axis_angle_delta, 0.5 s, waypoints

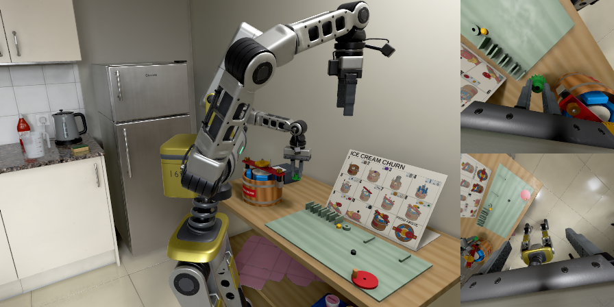R 392 -100 575, 0 0 -100, 0 -100 0, 110. L 297 415 190, 1 0 -100, -97 26 -1, 21. Base. Camera 256 -942 712, -18 94 -30, 98 18 -2

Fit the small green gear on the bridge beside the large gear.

right position: 0.0 0.0 0.0; rotation: -0.19 -0.98 0.06 0.1
left position: -10.9 9.1 7.0; rotation: -0.05 0.99 0.09 0.3; gripper: 0.0
base: 0.0 0.0 0.0
